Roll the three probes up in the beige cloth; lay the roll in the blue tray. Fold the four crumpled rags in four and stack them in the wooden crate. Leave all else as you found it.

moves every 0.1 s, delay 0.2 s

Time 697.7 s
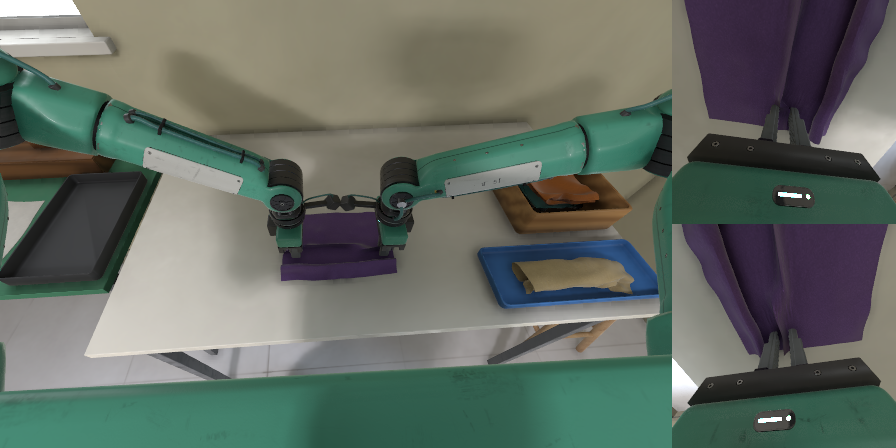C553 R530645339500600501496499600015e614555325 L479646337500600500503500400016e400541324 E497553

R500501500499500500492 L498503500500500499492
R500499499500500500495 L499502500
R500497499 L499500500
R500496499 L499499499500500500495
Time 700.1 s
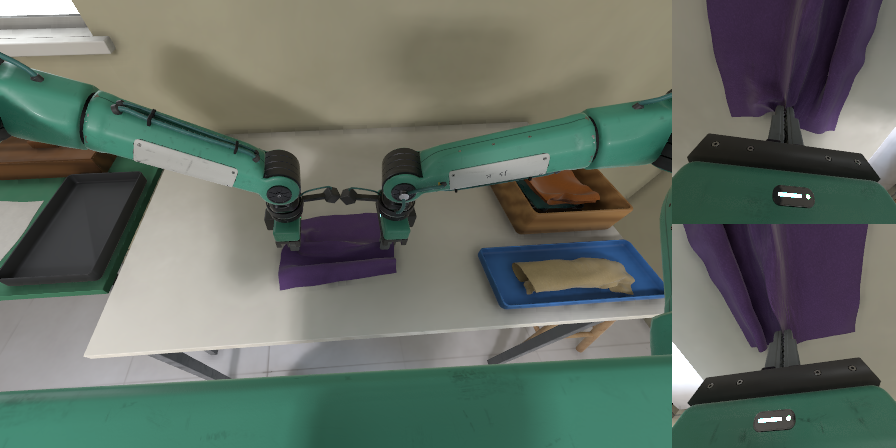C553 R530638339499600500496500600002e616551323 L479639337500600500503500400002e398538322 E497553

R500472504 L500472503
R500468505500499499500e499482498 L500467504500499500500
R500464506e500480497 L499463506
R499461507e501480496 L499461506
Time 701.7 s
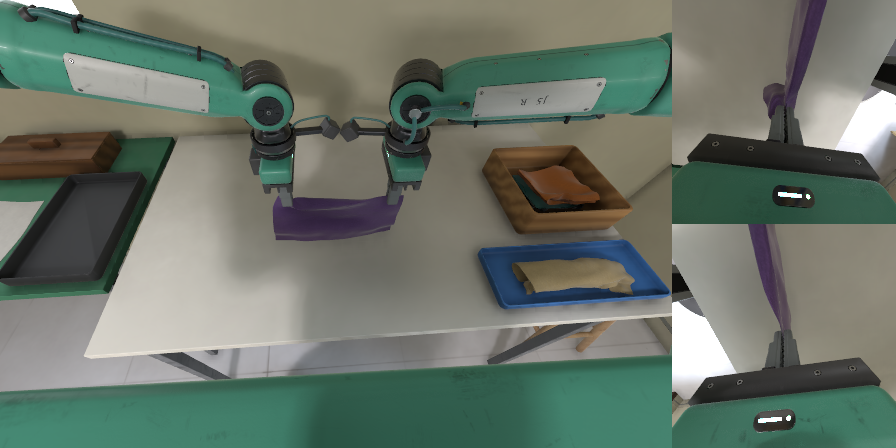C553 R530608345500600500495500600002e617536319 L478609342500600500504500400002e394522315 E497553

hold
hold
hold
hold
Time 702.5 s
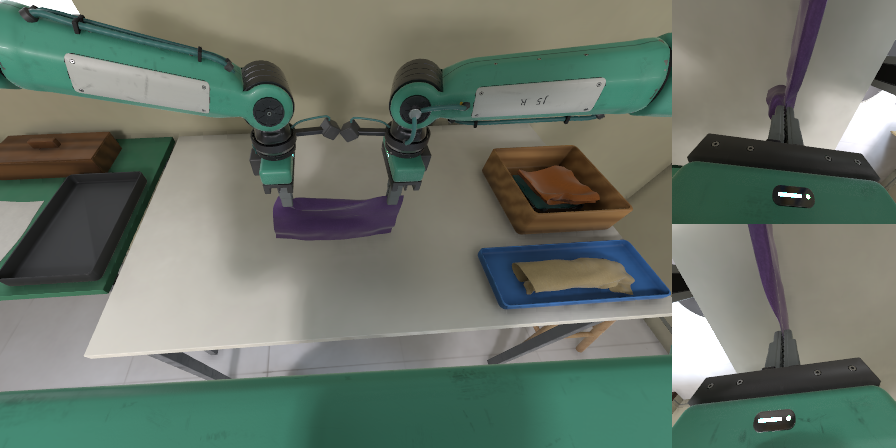C553 R530609345500600500495500600002e617536319 L478609342500600500504500400002e394522315 E497553

hold
R499499515 L498499515
R498499531 L498499531
R497500540 L497500540e508509508
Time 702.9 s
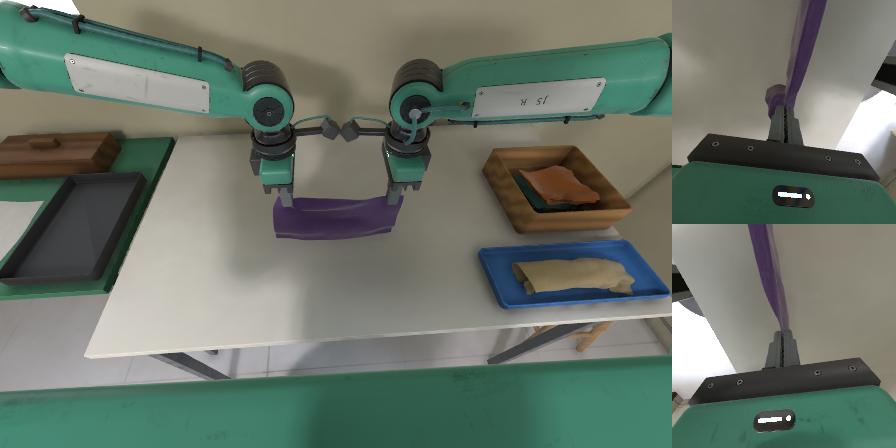C553 R530608346500600500495500600002e617536320 L478609343500600500504500400002e394523315 E497553

R498500540 L497500539e511507508
R498499538 L498498538e512508509
R498498537 L498498537e513510510
R497499538 L497498538e514510510
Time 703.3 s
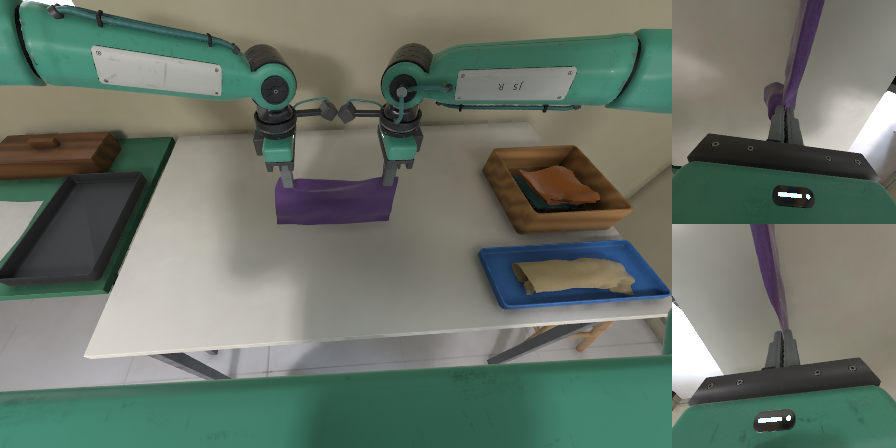C553 R529609364500600499496501600002e611538323 L477609361500600499504499400002e398526318 E497553

R497500538 L497499538e515511510
R498501533 L497501533e514511509
R499503526 L498503527
R499507516 L499507516
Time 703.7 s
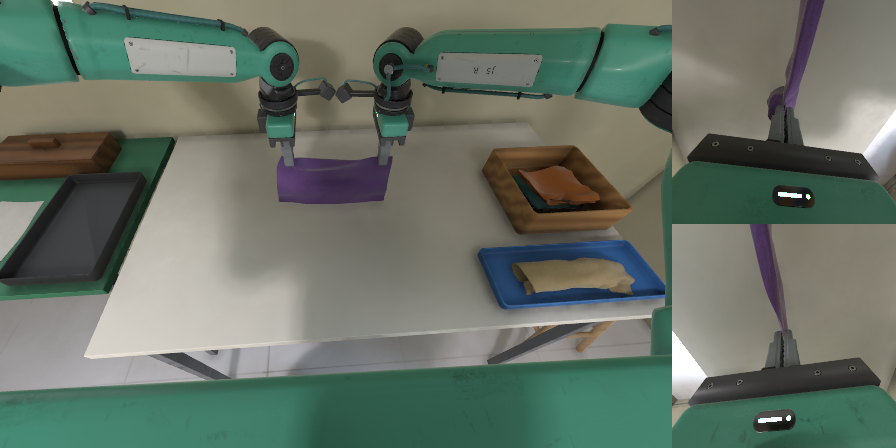C553 R528609378500600499495501600002e604540328 L477609376500600499504499400002e404530322 E497553

R499510506 L500510506
R500513496 L499514496
R501516488 L500516488
R501518482 L501518482
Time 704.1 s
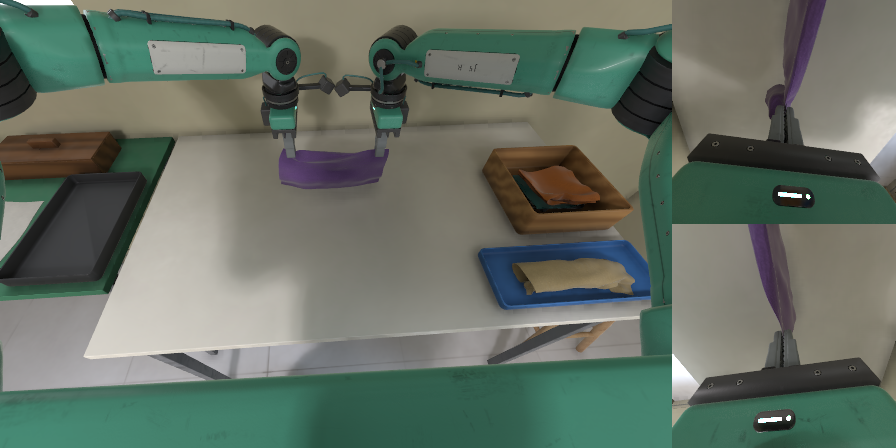C553 R528613384500600500495500600002e602543329 L476613382500600500504500400002e406534324 E497553

R501518479e507505498 L501518479e496504499
R501518476e508504497 L501518476e496503499
R502518474 L501518474e495504499
R502518474 L501518474e495507500
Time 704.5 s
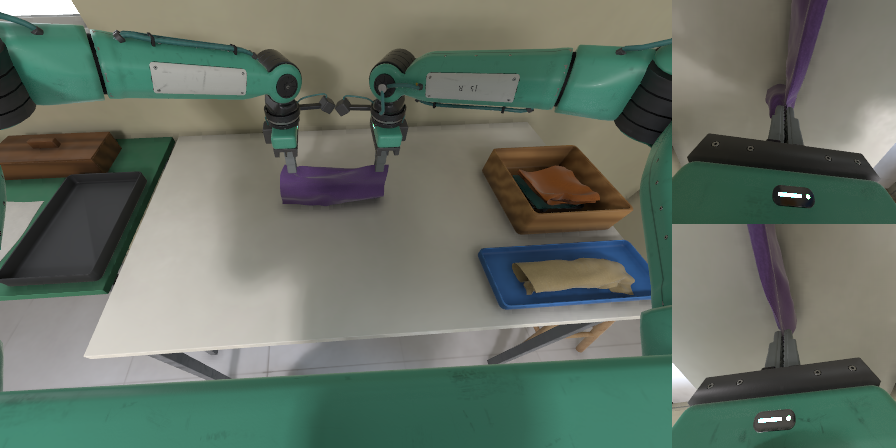C553 R528621376500600500495500600002e605545328 L477622373500600500504500400002e403535323 E497553

R501517474 L501518475e496506500
R501516476 L501517476
R501516476 L501516476
R501515477 L501516476
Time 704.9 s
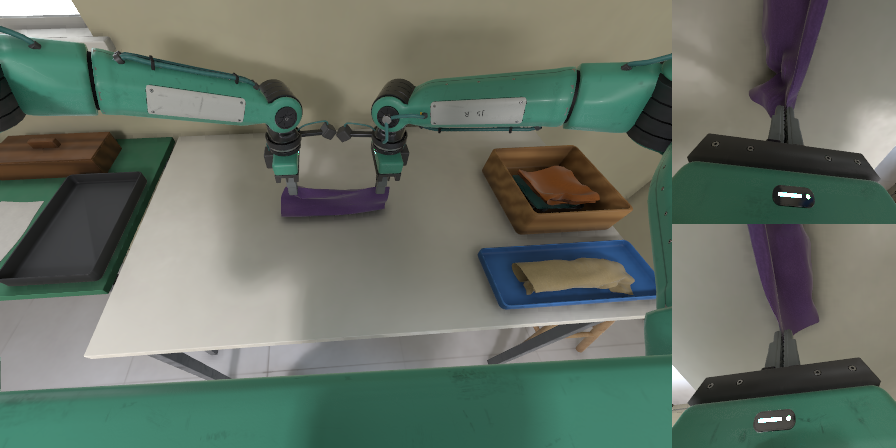C553 R529629366500600500496500600002e609547326 L477630363500600500504500400002e401537323 E497553

R501514477 L501515477
R501514477 L501514477
R501515475 L501515477e501503501
R501516474 L501517474
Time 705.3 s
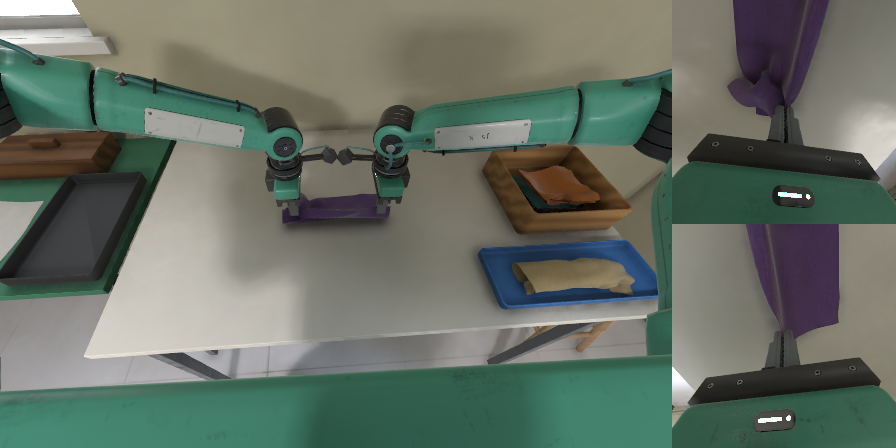C553 R529635357500600500495500600002e611550325 L478636355500600500504500400002e399539323 E497553

R501515475 L501515474
R501509483 L500509483
L500503493
R500500499 L500500499
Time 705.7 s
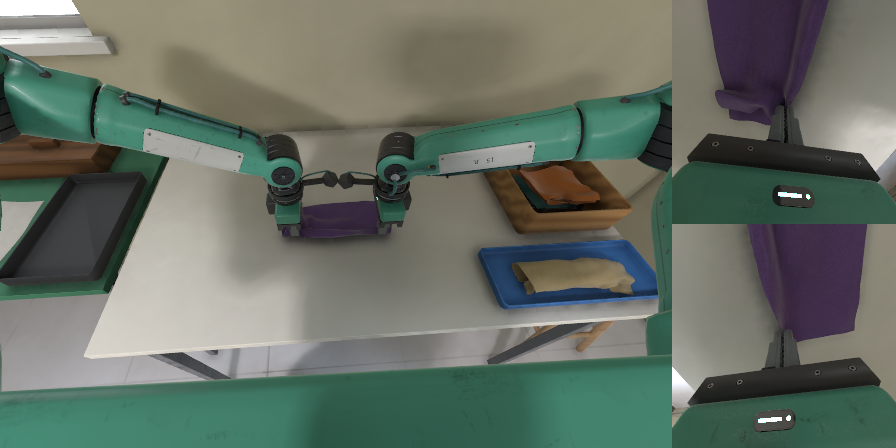C553 R530642347500600500495500600002e613553325 L478643344500600500504500400002e399540323 E497553

hold
hold
R500499499
hold
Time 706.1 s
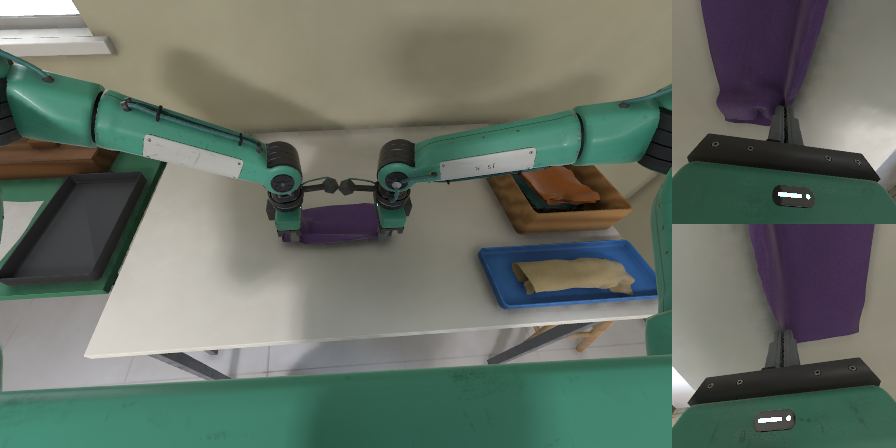C553 R530642347500600500495500600002e613553325 L478643344500600500504500400002e399540323 E497553

hold
L500500496501500500513
L500500493501500500524
L500500491
L500499492500499500512
L500499493
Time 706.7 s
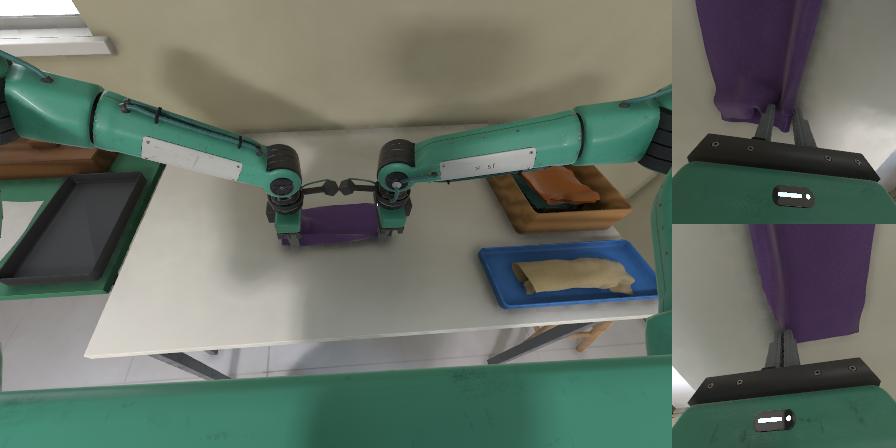C553 R530642347500600500495500600002e613553325 L478643342500600501504501400026e399540323 E497553

L500497493
L501484493
L501472494e497483495
L500477496
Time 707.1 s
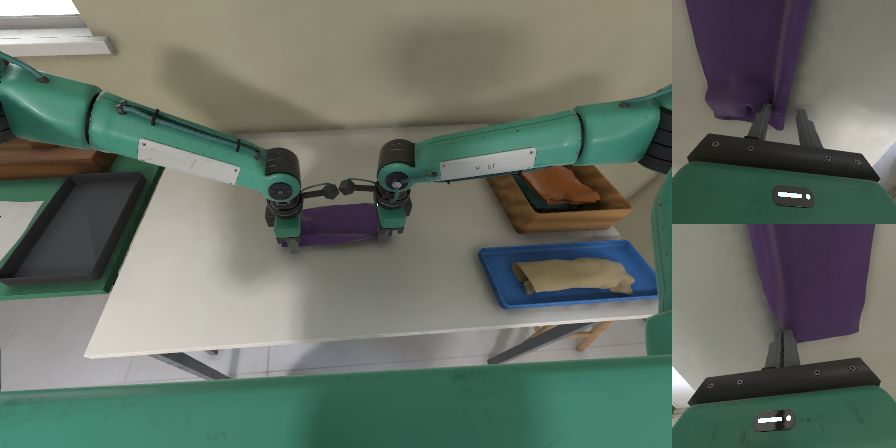C553 R530642347500600500495500600002e613553325 L478641339500600500505500400038e398539322 E497553

hold
hold
hold
hold
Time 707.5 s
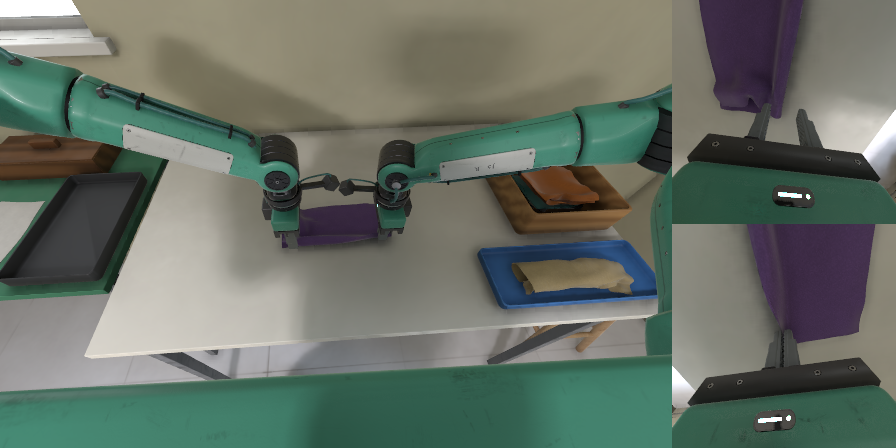C553 R530642347500600500495500600002e613554325 L478635339500600500505500400038e398535321 E497553

hold
L498499513499500500492
L495500528499500500481
L493501536499500500500
L493502535499500500489e505509504
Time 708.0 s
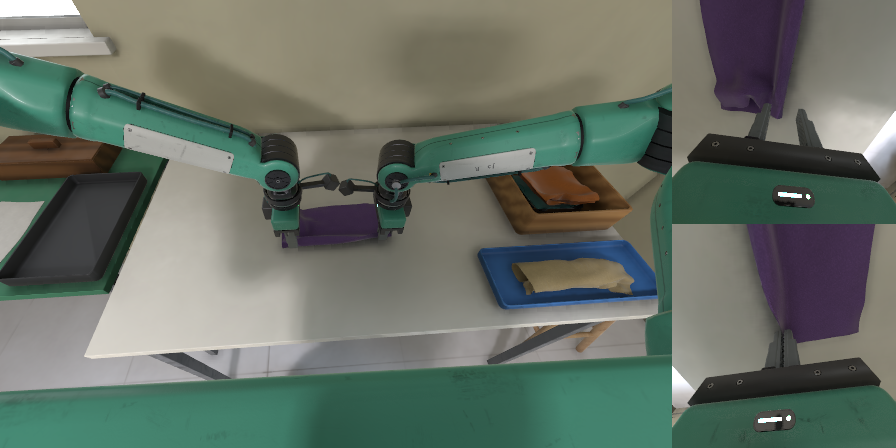C553 R530642347500600500495500600002e613554325 L477635345500600499505499400019e398537321 E497553

L493508535e506511505
L494515532e509516507
L496517519
L498516507
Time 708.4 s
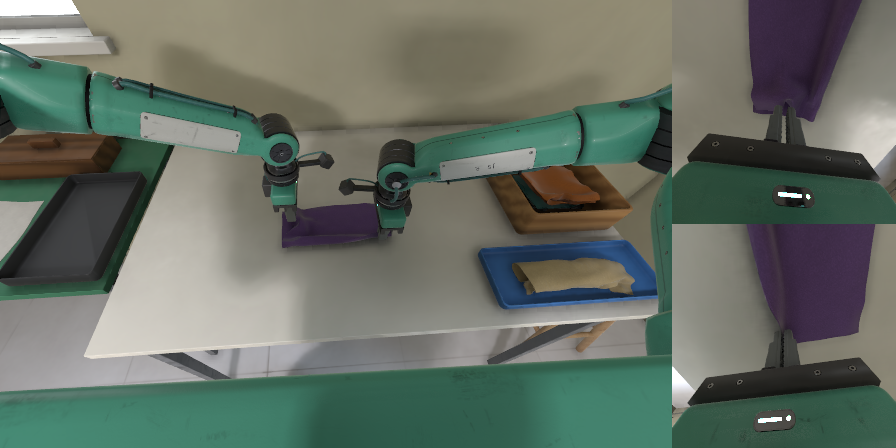C553 R530642347500600500495500600002e613553325 L475639360500600498505498400007e400541323 E497553

L499514500
L500513498500500500510
L500508496
L500503494500500500519
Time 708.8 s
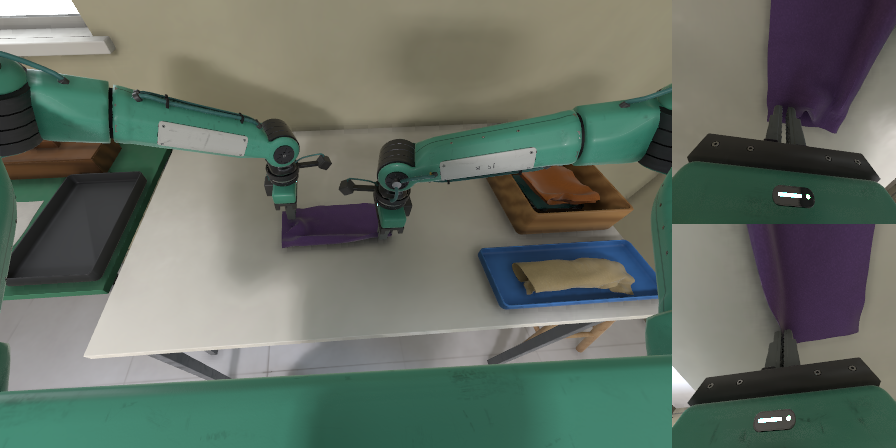C553 R530642347500600500495500600002e613553325 L474645361500600498505498400008e401546324 E497553

L500503493
L500503493500500500510
L500502491
L500503492499500500510
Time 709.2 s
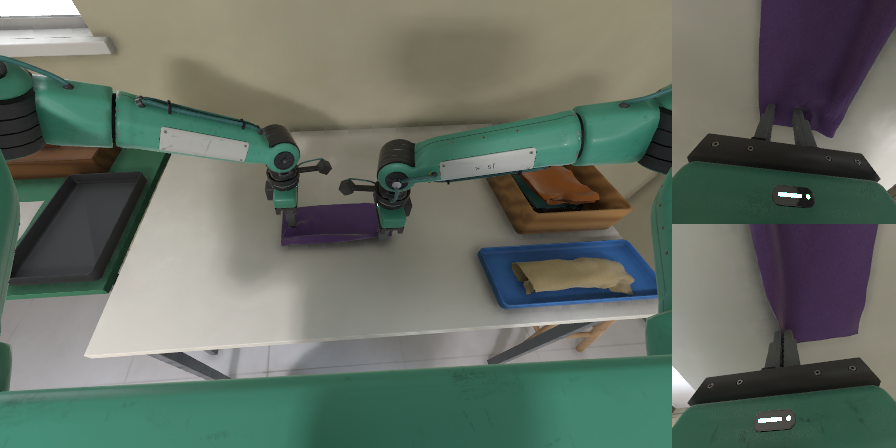C553 R530642347500600500495500600002e613553325 L475646360500600498505498400035e400545324 E497553

L500502492
L500503492499500500511e500499500
L500503491
L499503492500500500511
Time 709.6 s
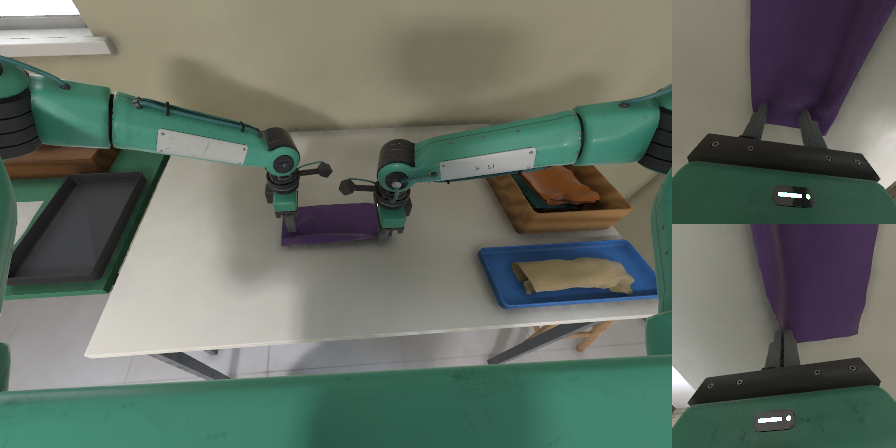C553 R530642347500600500495500600002e613553325 L475646357500600498505498400057e400545324 E497553

L499503491
L499503492499500500511
L499503491
L499503491500500500511
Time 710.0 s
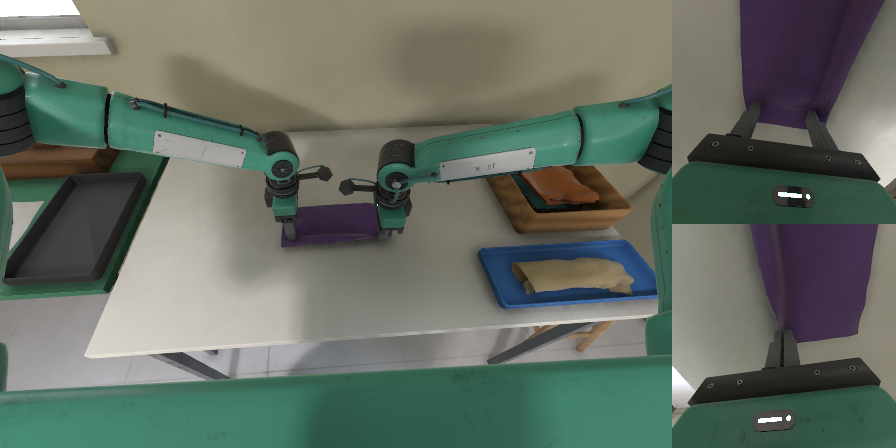C553 R530642347500600500495500600002e613553325 L475646355500600499505499400076e399544324 E497553

L499502491
L500502492499500500511
L500502492
L500502492499500500510
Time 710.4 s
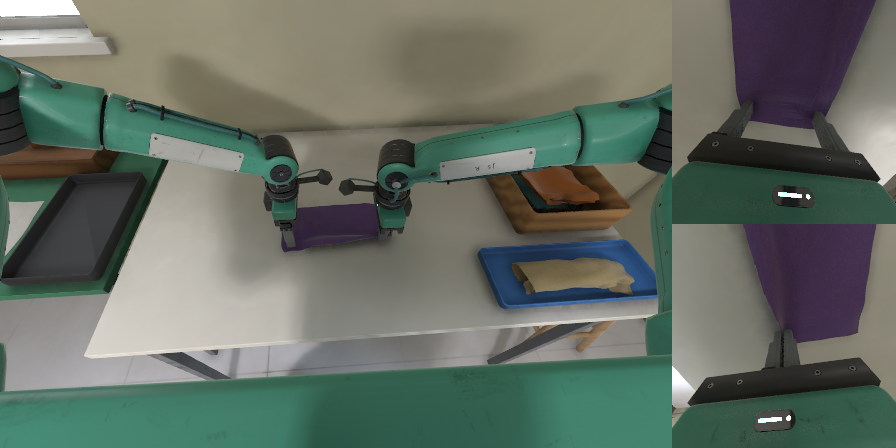C553 R530642347500600500495500600002e613553325 L475646352500600499505499400100e399544323 E497553

L500502491
L500499492
L500483494
L500467496e495481494
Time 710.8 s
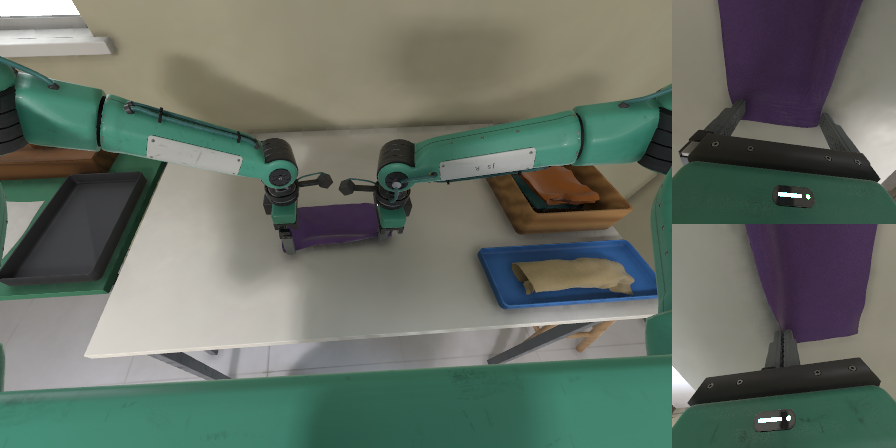C553 R530642347500600500495500600002e613553325 L475645349500600499504499400110e398543323 E497553

L500472497
L500488498
hold
hold
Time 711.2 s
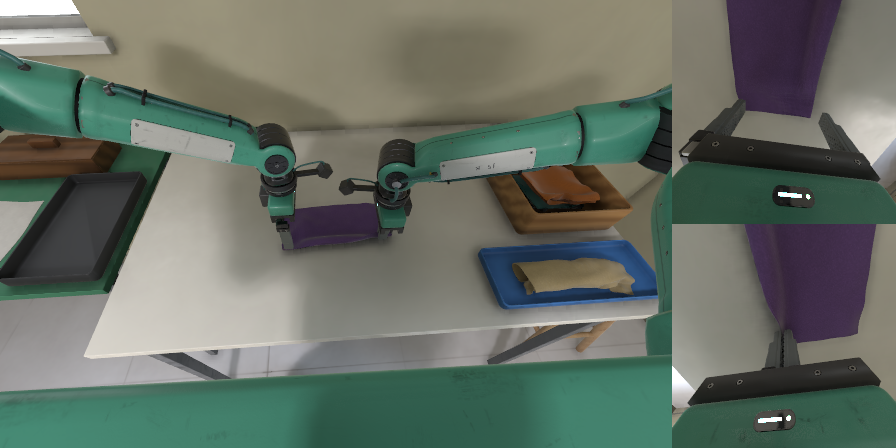C553 R530642347500600500495500600002e613553325 L475636348500600498504498400110e397537321 E497553

hold
hold
R500500496500500501513 L492495499500500500493
R500500493500500501524 L483490500501500500485
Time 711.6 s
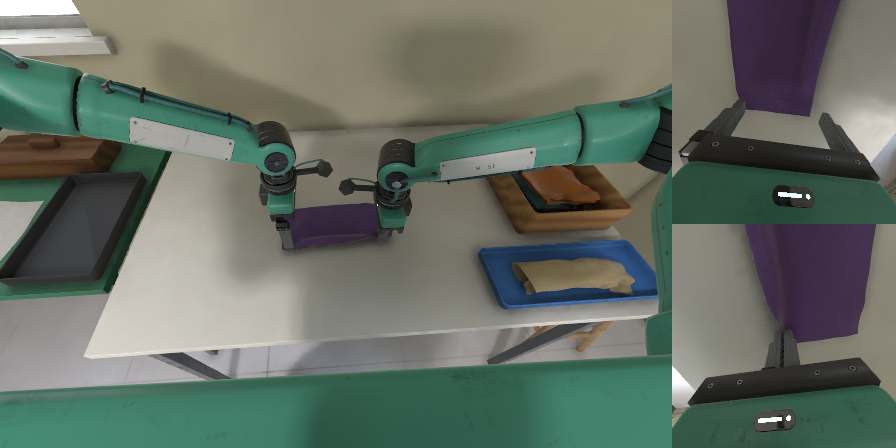C553 R530642347500600500495500600002e613553325 L475636348500600498505498400110e397537321 E497553

R500500491 L479488500
R500499492500500499513e498498501 L479488500501500500493
R500499492e499496501 L480488501
R500496493 L480488500501500500492
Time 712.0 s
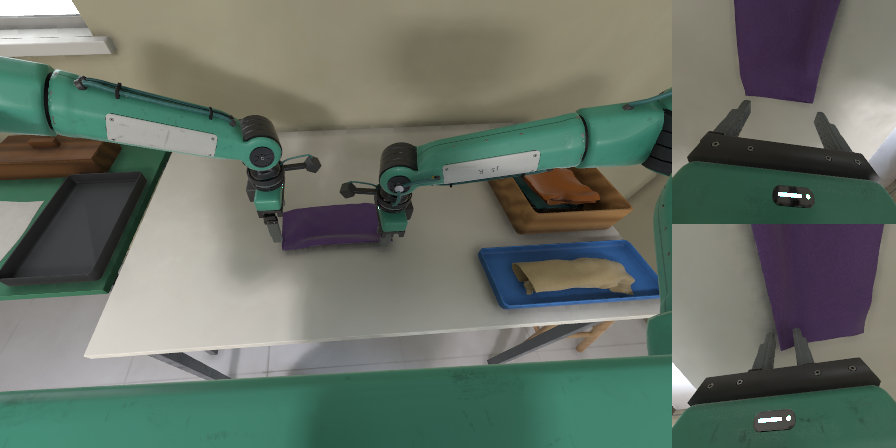C553 R530642344500600500495500600038e614553324 L467632349500600499505499400088e389535317 E497553

R501484493 L480488500
R500472494 L481489500
R500478496 L489493499
R500491498500500500503 L496497499
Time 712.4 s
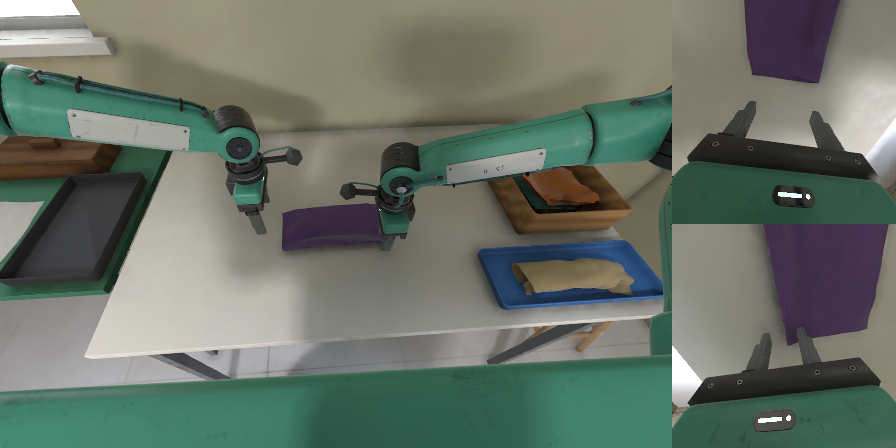C553 R530637341500600500495500600038e615550323 L459628349501600500505500400080e382534311 E497553

hold
R500500500
hold
hold
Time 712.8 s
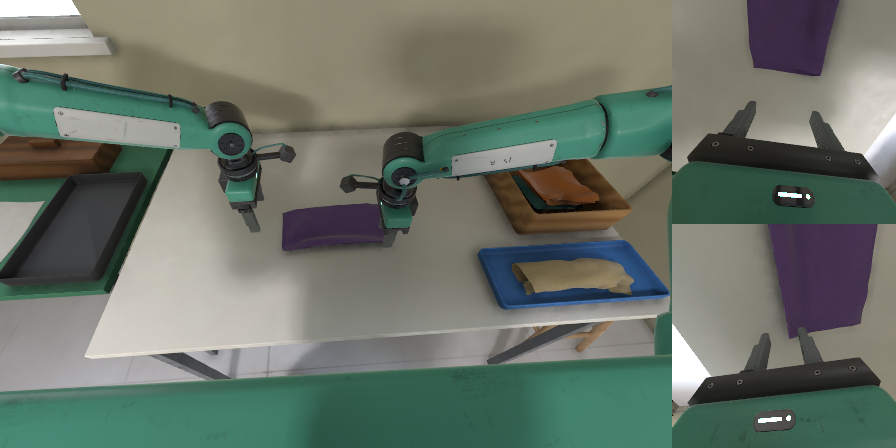C553 R530635341500600500495500600041e616549323 L458627350500600500505500400080e381533311 E497553

R496498501500493500500 L496497499500500500497
R491496504500486500500 L493495500
R488495505500482500503 L491494500e496496495
R488495505500482500500 L490495500500500500496
R489496504501483500500e488497506 L491494500
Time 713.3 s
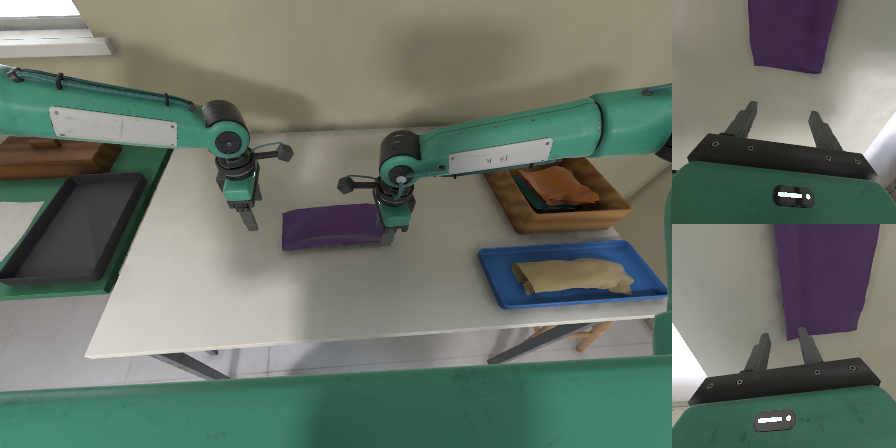C553 R527633343500600500479500598044e613549325 L456626350500600500505500400077e380532309 E497553

R489495505501483500500e488496506 L491494499
R489495505500483500500e488499506 L491494499
R489495505500483501504e490500505 L491495500501500500496
R488496505500483501500 L491495500
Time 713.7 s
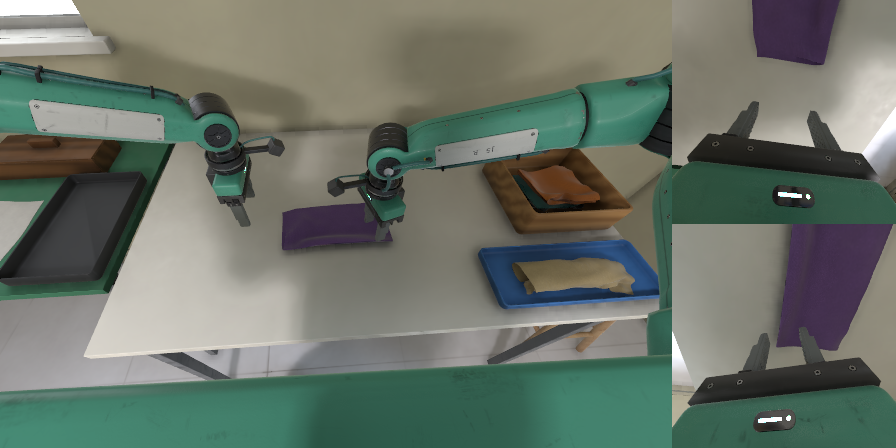C553 R523632345500600500458500591044e608547327 L452624350500600500505500400073e377531307 E497553

R489496505500482500500 L491494500500500501497
R489497504500482500500 L491494500
R490497505500483500503 L492494500500500500500
R490499504500483500500 L492494500
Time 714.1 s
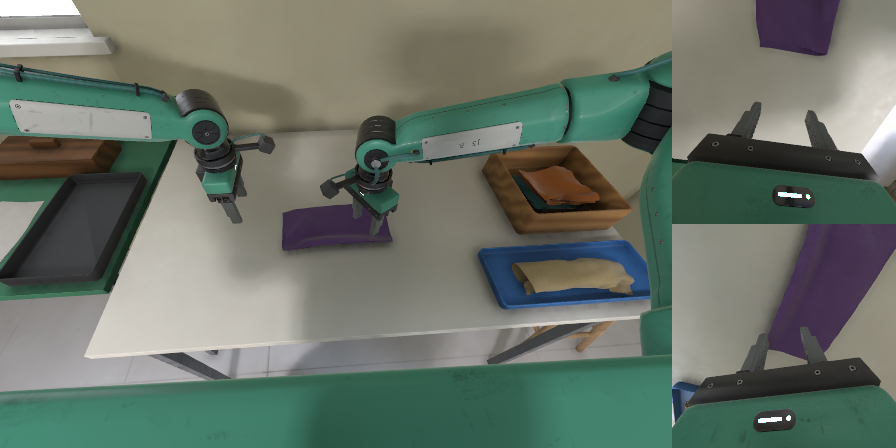C553 R518631348500600500436500577048e604547329 L448622350500600500505500400066e374531304 E497553

R490501504501483500500 L491494500500500500496
R491502505501483500500 L491494500
R491503505500483501500 L491494500500500500497
R491503505500483501500 L492494500
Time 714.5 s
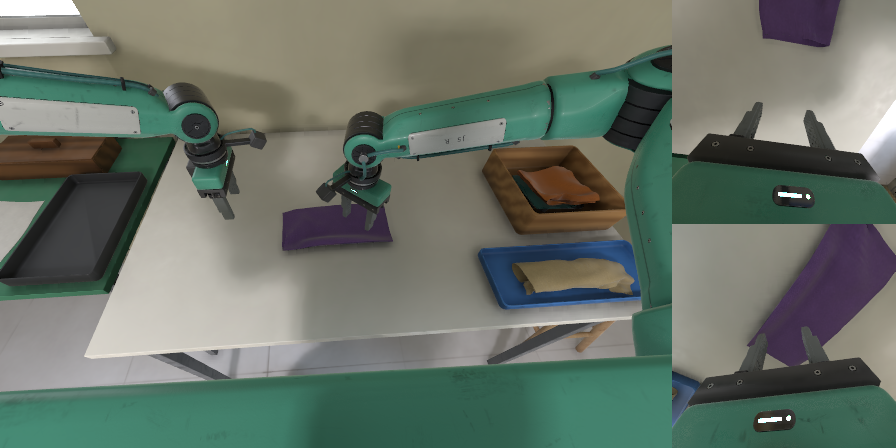C553 R514631350500600500419500558051e600548331 L444620351500600500505500400062e371531301 E497553

R492504504500483500500 L492494500
R492503505500483500500 L492494500
R491503504500483500500e488502504 L491495499500500500496
R491503505501483500500e488501504 L491495499e496499495
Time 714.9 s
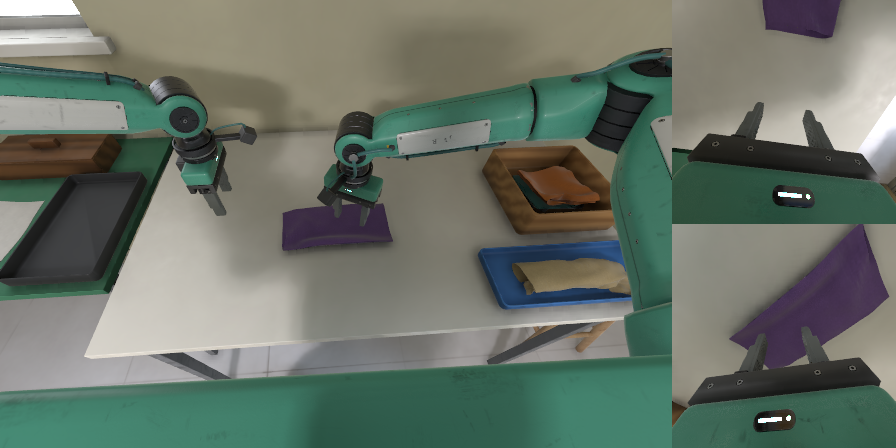C553 R510632352500600500407500536051e596550333 L441617351500600500505500400059e369530299 E497553

R491504504501482500503 L491494500500500500497e498496496
R492504505500482500500 L492493500e497498496
R492504505500483501500 L492494500
R492503504500483501500 L492494500
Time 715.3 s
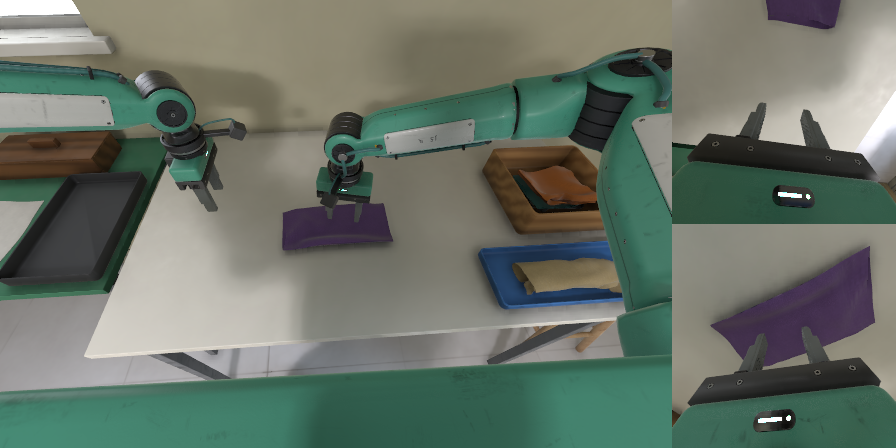C553 R506634355500600500400500507054e591551334 L436615352500600500505500400052e367529296 E497553

R493502504500484500500 L492494500
R496501502500490500500
L499498499500500500497
L501499499500500500497
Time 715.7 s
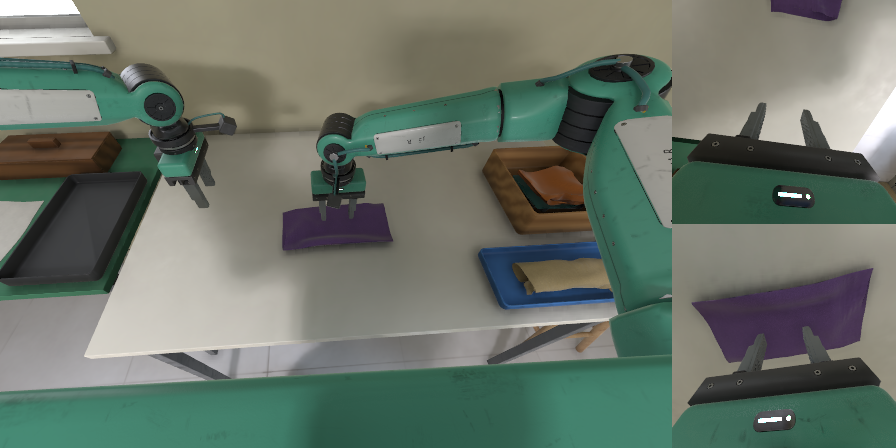C553 R503636357500600499401500486054e588553335 L433613352500600500505500400052e365530294 E497553

hold
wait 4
L502499499
hold
hold
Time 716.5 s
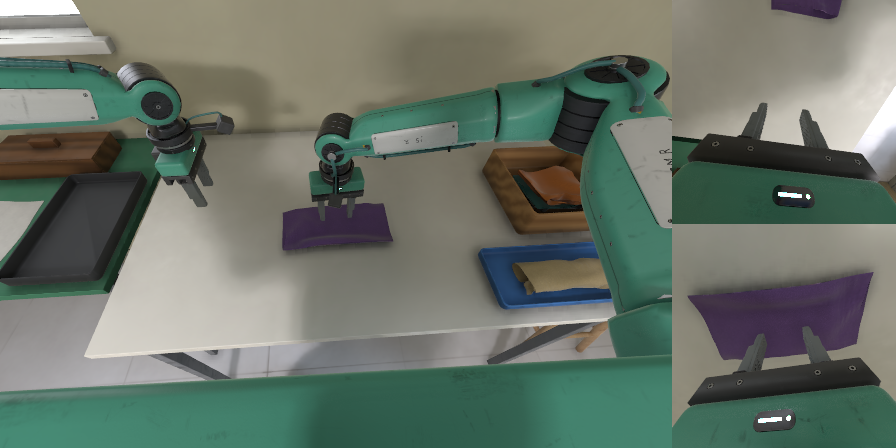C553 R502636357500600499401500486054e588553335 L433613352501600500505500400049e365530294 E497553

hold
R501506499501501500505
R502513499501502500509
R502517498500503500500
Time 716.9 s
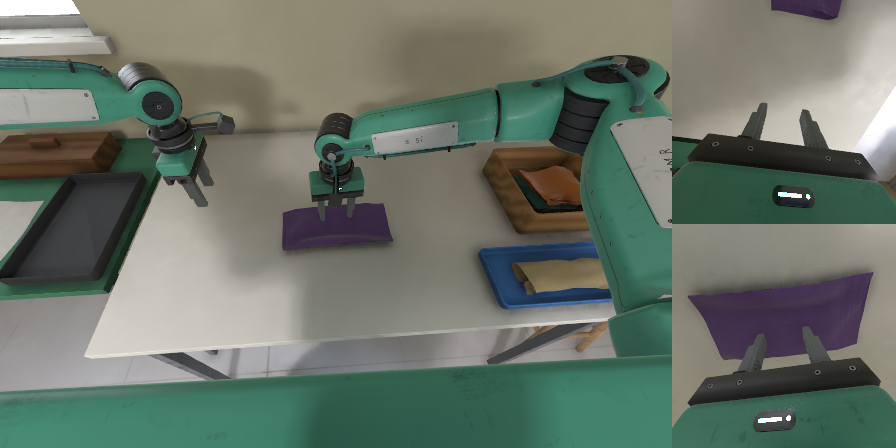C553 R503637357500600500401500486059e588553335 L433613352501600500505500400049e365530294 E497553

R501517499
R500516499500501500500
R501513499
R501507499
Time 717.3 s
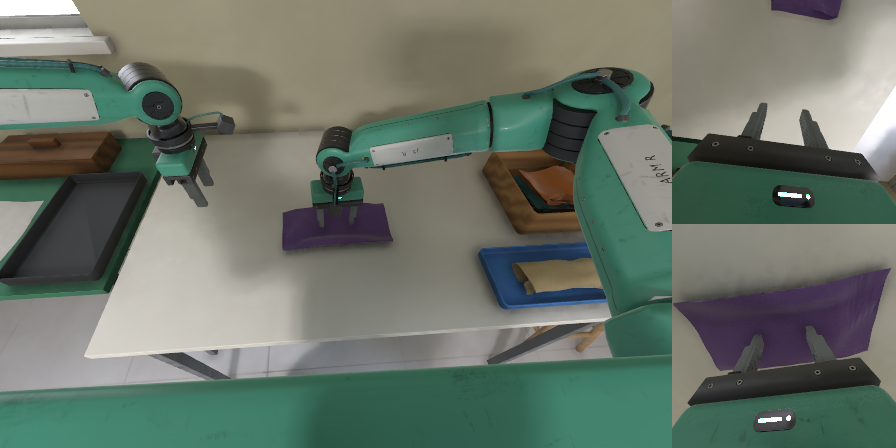C553 R503644357500600500401500489063e587558335 L433613352501600500505500400049e365530294 E497553

hold
hold
R501503499500500501492
hold
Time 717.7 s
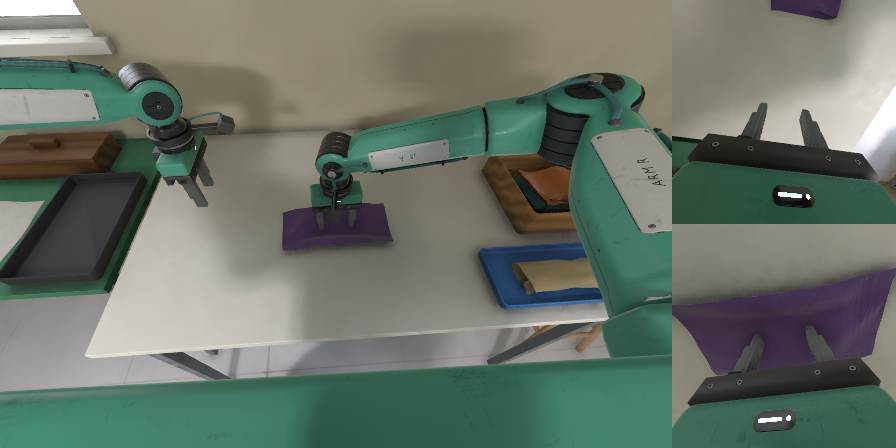C553 R503645357500600500401500489063e587558336 L433613352501600500505500400049e365530294 E497553

hold
hold
R502503499499500500495
hold
R501503499
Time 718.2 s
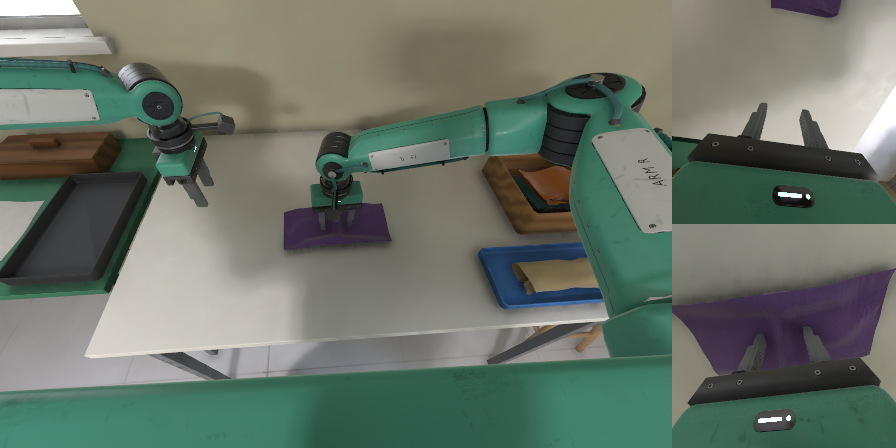C553 R503645357500600500401500489051e587558336 L433613352501600500505500400049e365530294 E497553

hold
R501503499500500501493
hold
hold
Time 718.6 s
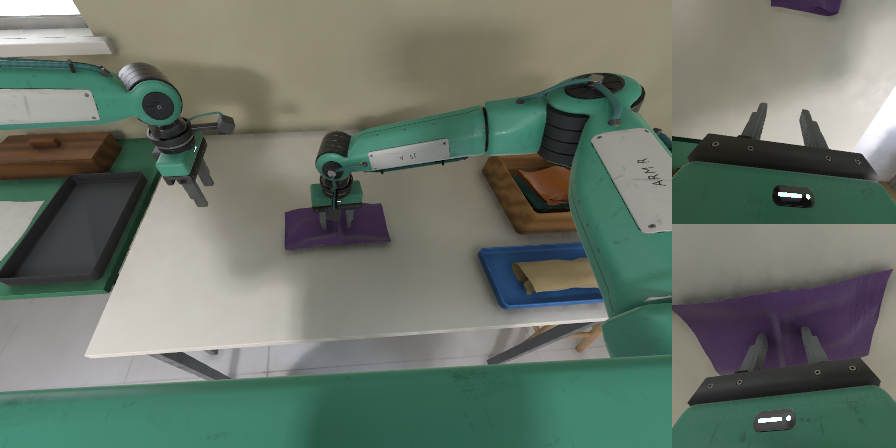C553 R503645357500600500401500489044e587558336 L433613352501600500505500400049e365530294 E497553

hold
R501504499500500500495
hold
hold
hold
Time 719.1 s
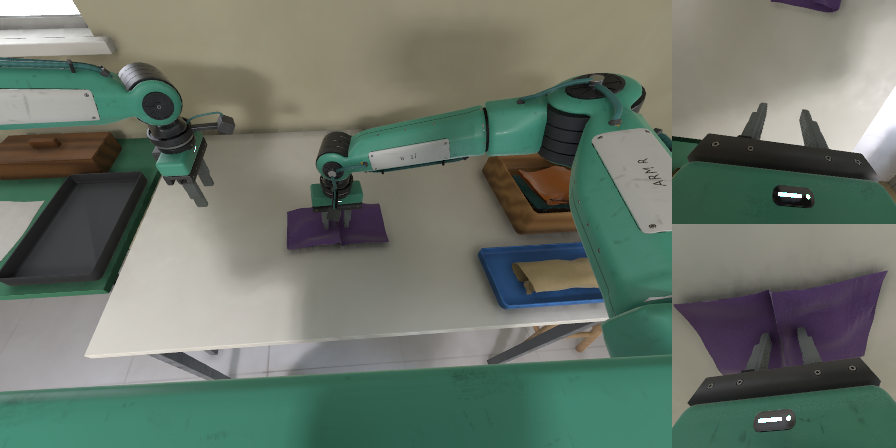C553 R503645357500600500401500489039e587558336 L433613352501600500505500400049e365530294 E497553

R501503499500500500493
hold
hold
hold
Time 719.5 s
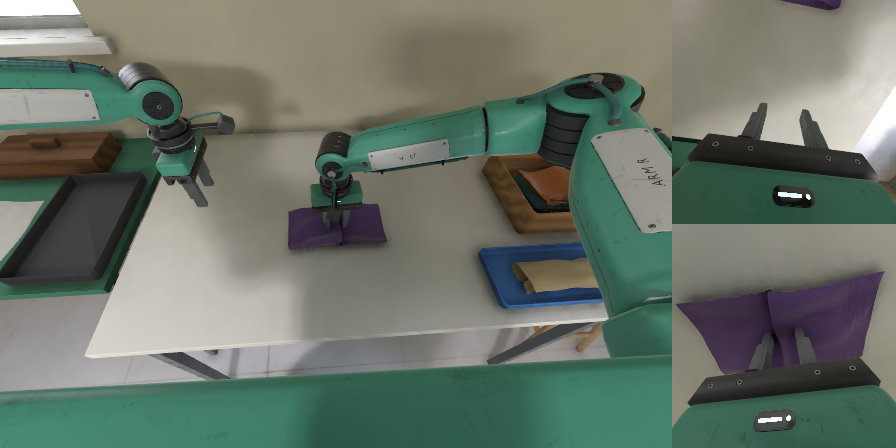C553 R503645357500600500401501489032e587558336 L433613352501600500505500400049e365530294 E497553

R502503499500500501495
hold
hold
hold
R501504499500500500494
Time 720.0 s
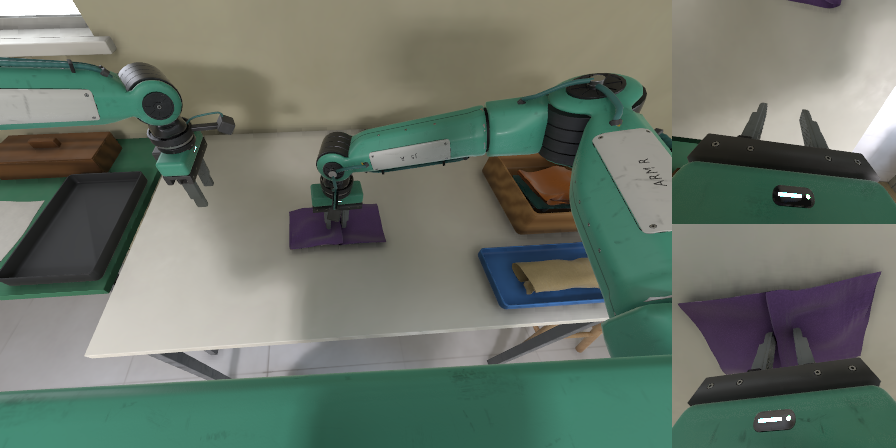C553 R503645357500600500401500489028e587558336 L433613352501600500505500400049e365530294 E497553

hold
hold
hold
R502503499499500500492
hold
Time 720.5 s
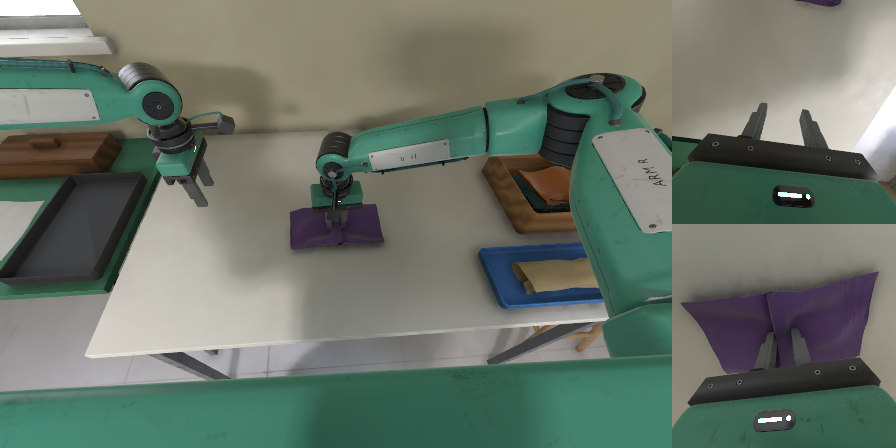C553 R502645357500600500401500489022e587558336 L433613352501600500505500400049e365530294 E497553

hold
hold
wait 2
R501503499500501500492
R501503499500501500492
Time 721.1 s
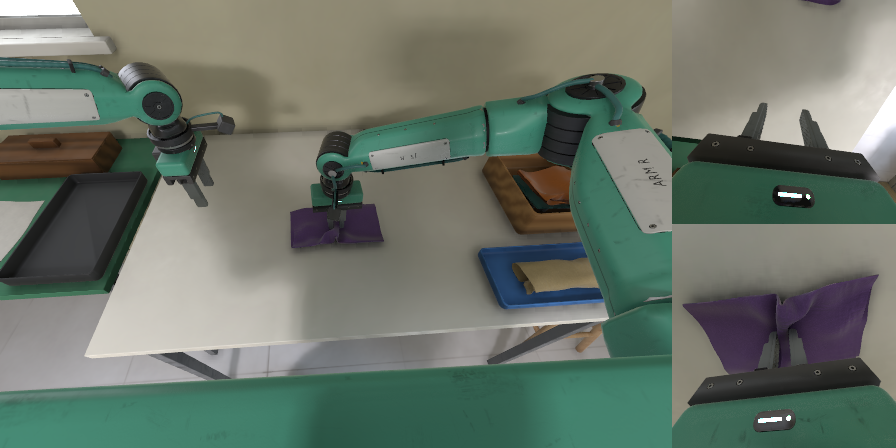C553 R503645357500600500401500489015e587558336 L433613352501600500505500400049e365530294 E497553

R502503499500500500493
hold
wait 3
R502499499
R502495499
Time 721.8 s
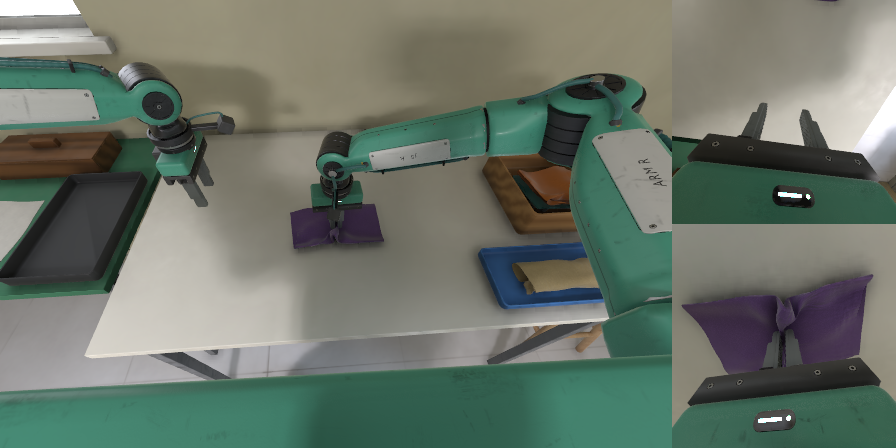C553 R503645357500600500401500489006e587558336 L433613352501600500505500400049e365530294 E497553

R502495499500500500495
hold
hold
hold
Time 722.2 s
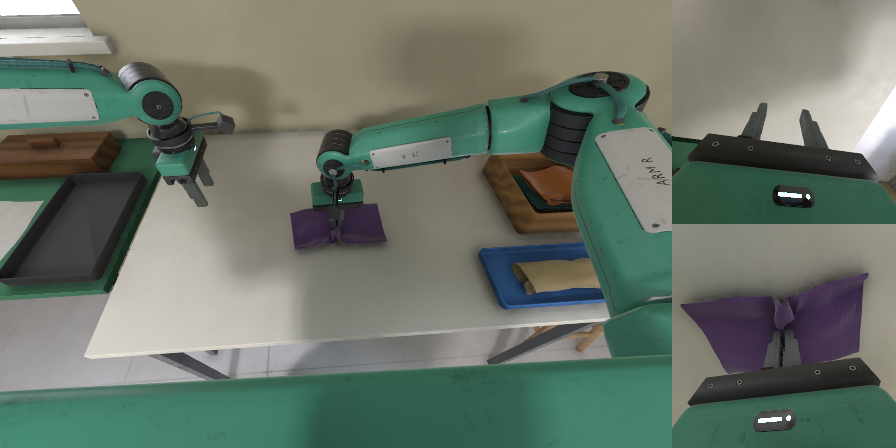C553 R503644357500600500401500489003e588558335 L433613352501600500505500400049e365530294 E497553

hold
R500493500
R500488500
R501485499
R501485498
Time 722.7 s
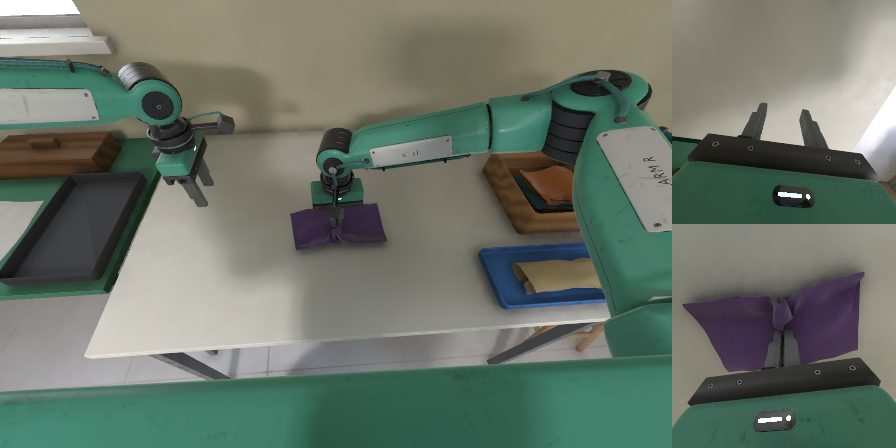C553 R503642357500600500401500489003e588556335 L433613352501600500505500400049e365530294 E497553

R501485499e499491500
R501485499
R501485499
R501487499
